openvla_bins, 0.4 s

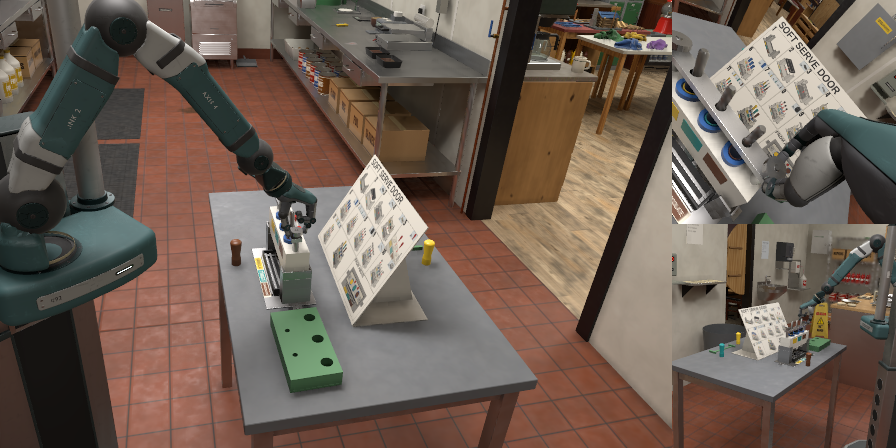R -90 14 1323, -7 87 49, 87 -19 46, 15, tips 16 24 124, 15 64 125, 6 44 70. Base. Camera 1714, 7 -87 -49

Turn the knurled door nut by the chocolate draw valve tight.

128 128 128 128 128 128 52 119 126 128 136 130 128 128 128 128 128 128 128
